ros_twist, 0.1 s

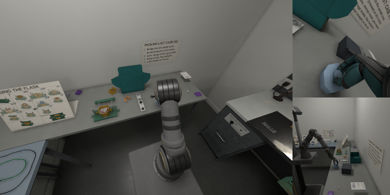R 516 -168 44, 1 0 -100, 85 -53 0, 18, tips 12 22 104, 18 53 106, 3 52 105. Base. Camera 15 133 705, 63 -21 -74, -32 -95 0

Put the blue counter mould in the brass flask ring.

twist: {linear: {x: 0.018, y: 0.054, z: 0.228}, angular: {x: 0.00, y: 0.00, z: 0.17}}
gripper: {position: 0.003}
thumb: {thumb_x: 0.000, thumb_y: 0.000, thumb_z: 0.000}
index: {index_x: 0.000, index_y: 0.000, index_z: 0.000}
middle: {middle_x: 0.000, middle_y: 0.000, middle_z: 0.000}
cmd_vel: {linear: {x: 0.000, y: 0.000}, angular: {z: 0.00}}
